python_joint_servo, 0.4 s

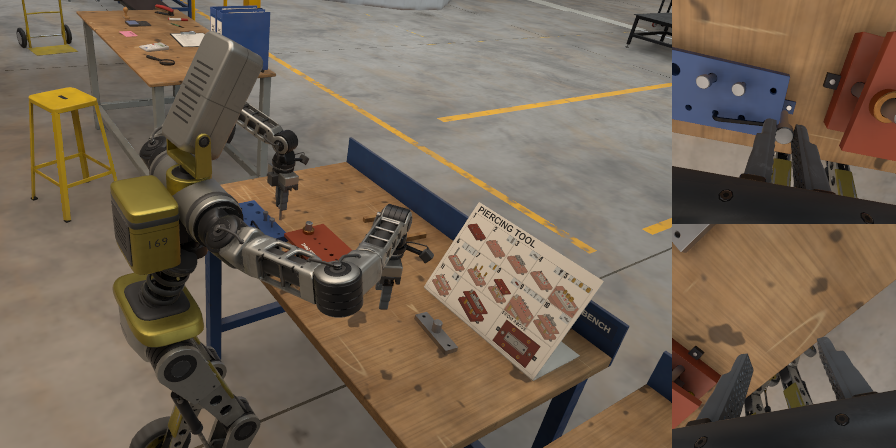R joints 130 76 -125 113 -80 90 65, 374 -358 190, 0 0 -100, -50 -86 0, 64. L joints 116 45 -121 114 -77 72 61, 401 187 144, 0 -1 -100, -1 -100 1, 16. Torso joints 413. Base. Camera -392 -1165 1032, 51 69 -51, 83 -55 10
right.servo_j([2.271, 1.321, -2.188, 1.979, -1.395, 1.567, 1.134])
right.gripper.move(0.064)
left.servo_j([2.026, 0.791, -2.108, 1.989, -1.350, 1.260, 1.067])
left.gripper.move(0.016)
torso.move(0.413)
base.move(0.000, 0.000, 0.000)

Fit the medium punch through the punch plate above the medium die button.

right.servo_j([2.268, 1.321, -2.190, 1.980, -1.399, 1.563, 1.134])
left.servo_j([2.056, 0.511, -1.982, 1.953, -1.221, 1.277, 1.291])
left.gripper.move(0.000)
torso.move(0.415)
